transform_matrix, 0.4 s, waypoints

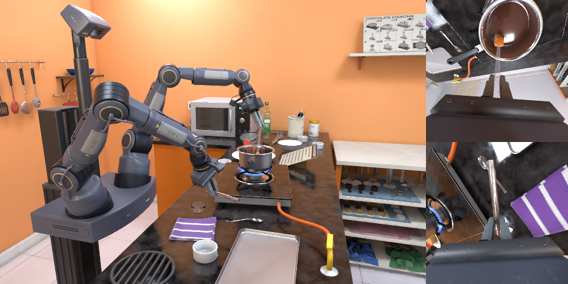R 477 34 974, 16 39 -91, -35 -84 -42, 12. L 599 334 1175, 43 -16 -89, 36 93 0, 11. Base. Camera 814 -1003 1430, -30 92 -24, 95 30 -1
right matrix: 0.922 -0.351 0.164 0.477 -0.387 -0.836 0.388 0.034 0.001 -0.422 -0.907 0.974; gripper: 0.012
left matrix: -0.826 0.365 0.430 0.599 0.326 0.931 -0.164 0.334 -0.460 0.005 -0.888 1.175; gripper: 0.011
base: 0.000 0.000 0.000

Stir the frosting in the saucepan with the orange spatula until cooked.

right matrix: 0.922 -0.350 0.165 0.477 -0.387 -0.836 0.388 0.034 0.002 -0.422 -0.907 0.974; gripper: 0.000
left matrix: -0.825 0.365 0.431 0.626 0.326 0.931 -0.163 0.353 -0.461 0.006 -0.887 1.174; gripper: 0.000
